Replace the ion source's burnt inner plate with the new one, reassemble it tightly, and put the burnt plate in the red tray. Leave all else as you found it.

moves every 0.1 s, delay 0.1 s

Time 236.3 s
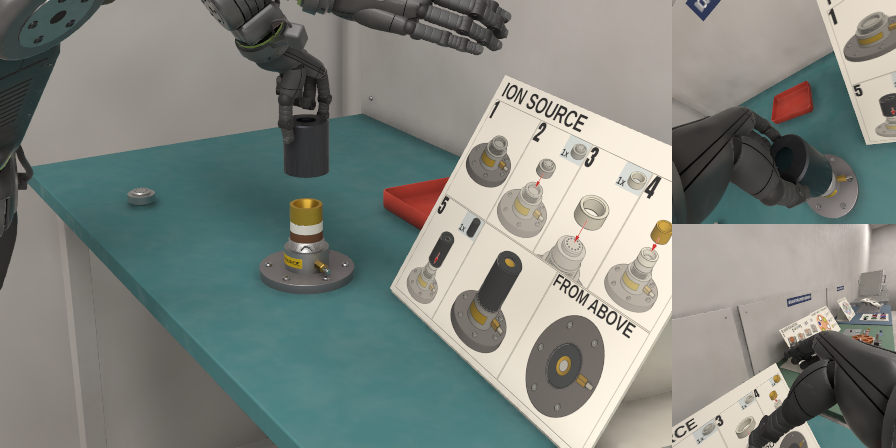C522 R526548493568558545567476430081t513490603i518589604m503590605r489590602l476588586e447525422 L489595562502600497435499424033t513492605i512430605m505463553r492466548l482466543e421520592

L499521477499525500500e516523519
L499522478499524500500e517528521
L500522478499524500500e517527517
L499521477499524500500
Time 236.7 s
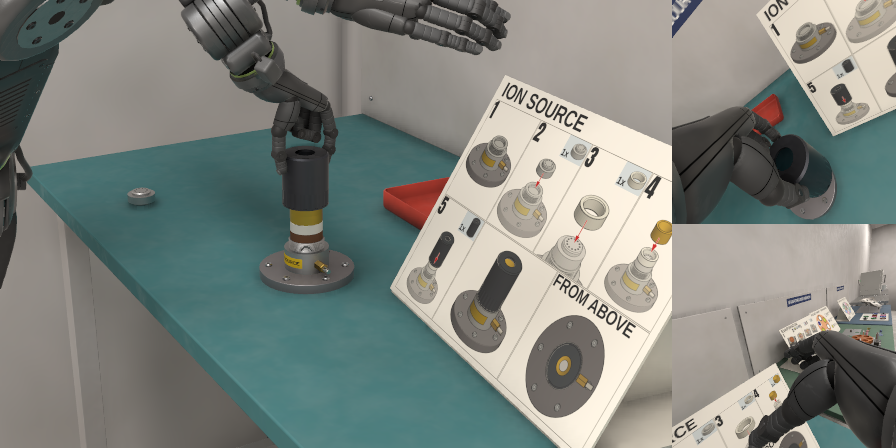C522 R526548493568558545567476430081t513490603i518589604m503590605r489590602l476588586e447524422 L490603554501600496416499446033t512492605i512430605m505463553r492465547l482465543e426528598

L499521477500524499500
L499521477500524499500
L499522479500524500500
L499523481499524500500
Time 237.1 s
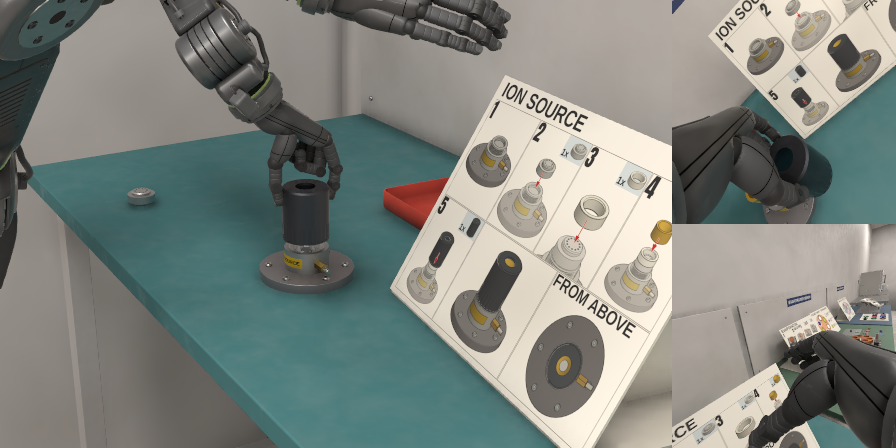C522 R526548493568558545567476430081t513490603i518589604m503590605r489590602l476588586e447524422 L490609547501600497405500468033t512492605i512430605m505463553r492465547l482465543e430533599

L499527485499520500500
L499532490e516534508
L499535494e519544510
L499536497e517544510
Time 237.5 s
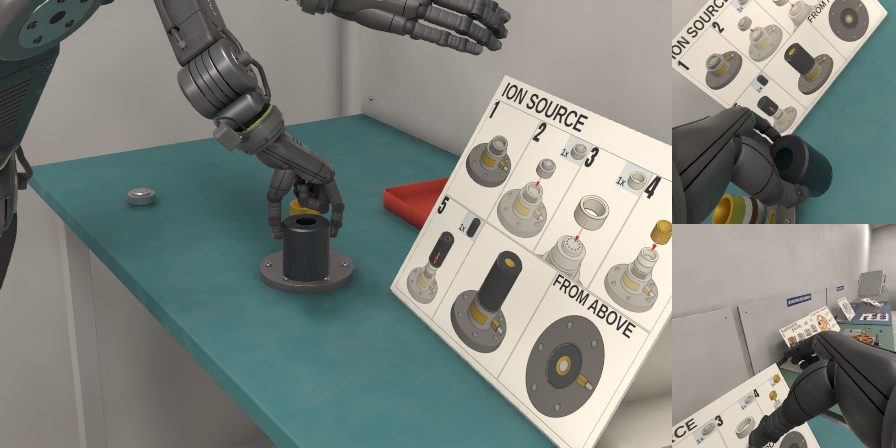C522 R526548493568558545567476430081t513490603i518589604m503590605r489590602l476588586e447524422 L490619541499600496400499491033t512492605i512430605m505463553r492465547l482465543e434540600

L499532499e513533505
L498525500
L498515500
hold
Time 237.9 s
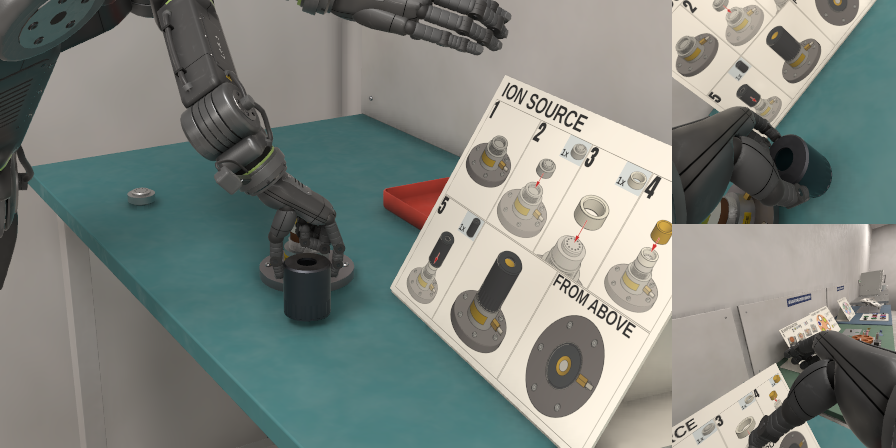C522 R526548493568558545567476430081t513490603i518589604m503590605r489590602l476588586e447524422 L490630541499600496400499492033t512492605i512430605m505463553r492465547l482465543e439552603

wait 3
Lt501489499i501511499
Lt500499500i500500501
Lt500501500i500499500
L498499501t500501500i500499500
